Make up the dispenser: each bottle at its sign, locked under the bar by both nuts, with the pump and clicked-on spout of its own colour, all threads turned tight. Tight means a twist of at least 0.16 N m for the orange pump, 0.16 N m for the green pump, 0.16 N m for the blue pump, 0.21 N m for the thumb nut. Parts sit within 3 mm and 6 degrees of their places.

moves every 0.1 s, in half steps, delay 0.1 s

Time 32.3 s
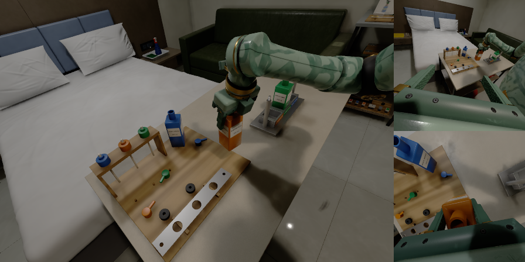C542 R515587357486596524585500552052e592556345 L497522199475535590597506525110e561538111

R529474554500538500500
R532490560500538500500e510488507
R532496560500538500500e509494502
R534498558501540499500e509494502
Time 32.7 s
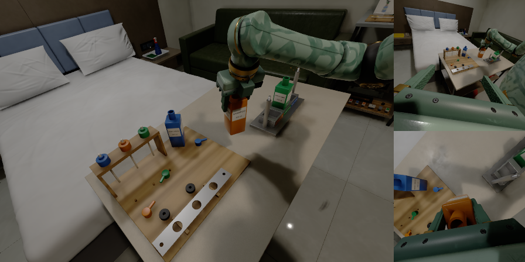C542 R521583369492596526596501526052e594551350 L497522199475535590597506525110e561538111

R535500557501540499500
R538500556500538500500
R539500555500538500500
R540498554500538500500
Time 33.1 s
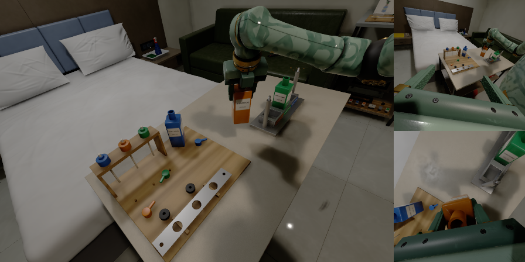C542 R528583381500596527600500498052e596550350 L497522199475535590597506525110e561538111

R540498554501538499500
R542498552501538499500e504496501
R543498551501538499500
R545500549500538500500
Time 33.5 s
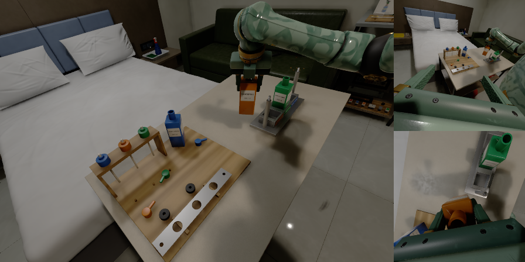C542 R538583393509596525594500467052e597548351 L497522199475535590597506525110e561538111

R545500549500538500500
R547500546501538501500
R548498542503538500500
R558500529501532499500e515500495
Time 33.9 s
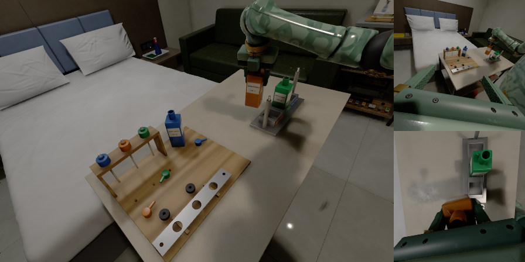C542 R547583402515596523584500445052e598547352 L497522199475535590597506525110e561538111

R564502513500526500500e528506485
R567506489500516500500e543510471
R564506469e551510462
R559508456e553510457
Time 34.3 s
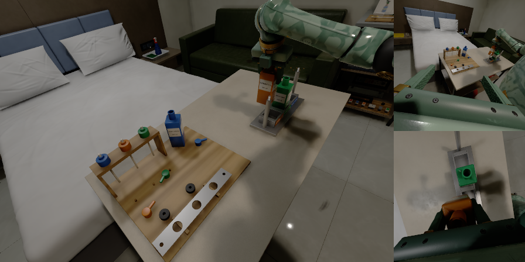C542 R561584401518596520574501432052e607548346 L497522199475535590597506525110e561538111

R555508452e552510453
R548506457
R538506464
R522504479499502499500
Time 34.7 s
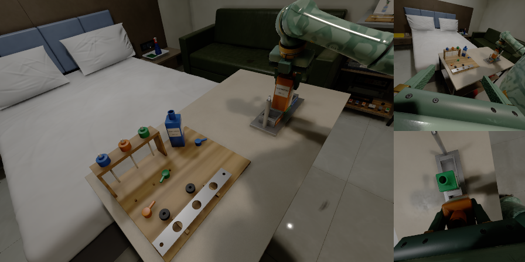C542 R570585393518596521574500433052e614550339 L497522199475535590597506525110e561538111

hold
hold
hold
R489510512
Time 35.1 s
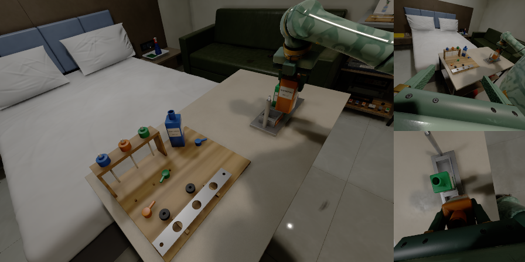C542 R572586392519596520573500432052e617549337 L497522199475535590597506525110e561538111

R478522524
R469530531
R467532530503502500500
R476530524e466520504
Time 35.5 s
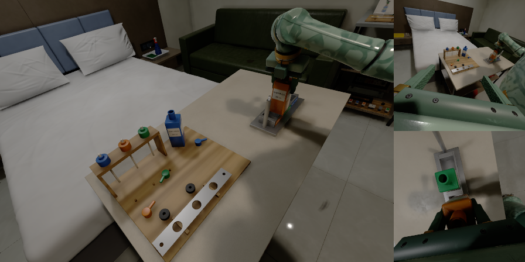C542 R568591396519596519573499432052e612552339 L497522199475535590597506525110e561538111

R485526513501500501500
R493516505
R499506501
hold
